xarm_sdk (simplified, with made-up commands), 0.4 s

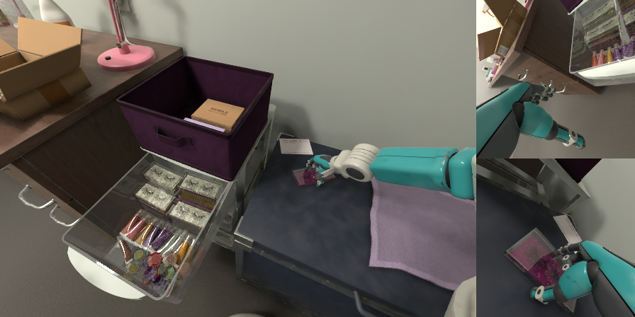R 376 -353 10, 2 10 -99, 98 -17 0, 37, tips 9 -1 82, 10 63 83, 4 30 42, -6 28 37, -14 28 33. L 312 285 127, -1 0 -100, -100 0 1, 63, tips 10 8 81, 14 -69 82, 3 -70 83, -8 -70 80, -19 -69 68. Camera 157 -31 454, 61 -26 -75, -39 -92 0
right.set_servo_cartesian([376.1, -353.3, 10.0, 179.8, -6.1, 80.0])
right.set_gripper_position(496)
right.move_thumb(9.4, -0.7, 81.9)
right.move_index(10.0, 62.5, 82.8)
right.move_middle(4.0, 29.9, 42.1)
right.move_ring(-6.2, 27.9, 37.1)
right.move_little(-14.4, 28.1, 33.4)
left.set_servo_cartesian([311.7, 285.2, 127.3, 179.7, 0.0, -90.0])
left.set_gripper_position(850)
left.move_thumb(10.0, 7.6, 81.3)
left.move_index(13.9, -69.4, 82.1)
left.move_middle(2.6, -69.8, 82.7)
left.move_ring(-8.3, -70.2, 80.2)
left.move_little(-18.6, -68.7, 67.6)

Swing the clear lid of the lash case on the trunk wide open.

right.set_servo_cartesian([375.6, -352.8, 12.3, 180.0, -3.5, 80.0])
right.set_gripper_position(519)
right.move_thumb(9.4, -2.4, 81.9)
right.move_index(10.0, 64.1, 82.7)
right.move_middle(4.0, 29.5, 47.9)
right.move_ring(-6.3, 27.1, 40.8)
right.move_little(-14.4, 26.5, 36.4)
left.set_servo_cartesian([311.5, 285.2, 127.4, 179.7, -0.1, -90.0])
